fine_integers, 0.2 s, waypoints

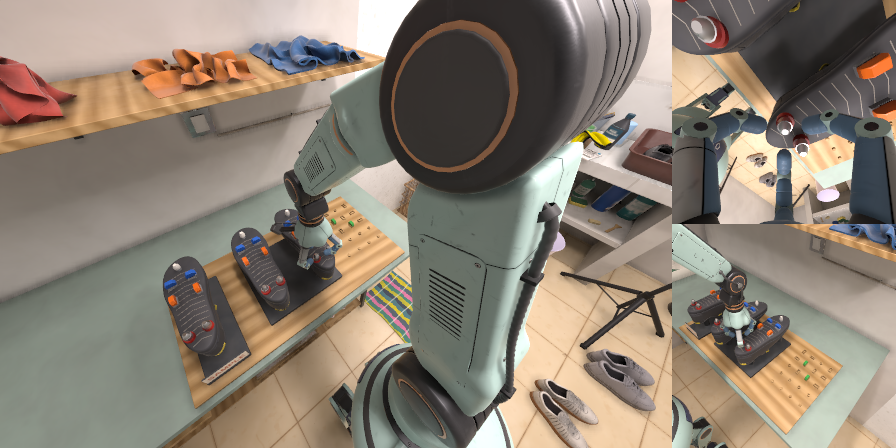R 355 -7 181, 0 0 -100, 44 -90 0, 42, tips 0 -29 133, 25 15 132, -25 15 132. Base. Camera 35 163 714, 53 -40 -75, -60 -80 0
35494,-675,18149,-30593,-7031,24,4245,0,-2910,13273,2533,1479,13243,-2522,1478,13243,0,0,0

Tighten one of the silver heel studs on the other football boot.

35482,-677,18116,-29998,-9251,26,4245,0,-2959,13221,2575,1458,13263,-2531,1550,13249,5,12,2
